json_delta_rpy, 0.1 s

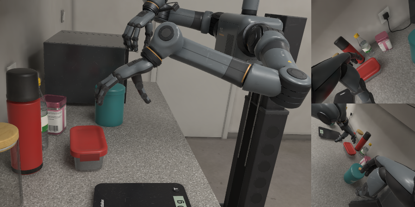R 493 82 280, 0 0 -100, 76 65 0, 44, tips 16 16 123, 26 77 125, 6 77 125, -15 77 121. L 560 388 167, 5 2 -100, -99 -16 -5, 96, tips 17 26 115, 30 -118 116, 6 -119 117, -19 -118 114. Camera 605 1200 450, -16 -93 -33, -99 14 9

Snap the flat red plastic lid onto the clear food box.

{}
